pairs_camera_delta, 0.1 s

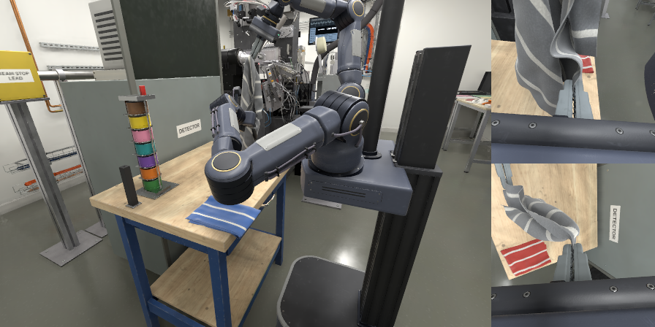R 33 -442 919, -44 74 51, -78 -59 18, 2. L 21 -156 913, 40 8 91, 90 13 -41, 2. Base. Camera 1247, -3 -93 -37

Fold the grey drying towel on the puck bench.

R: position x=+12 y=+16 z=+14 rotation rx=-1.9 ry=+1.2 rz=-2.9 grip=-2 | L: position x=-8 y=-9 z=-27 rotation rx=-6.6 ry=-0.6 rz=+3.4 grip=-1 | base forward=+0 left=+0 turn_left=+0.0
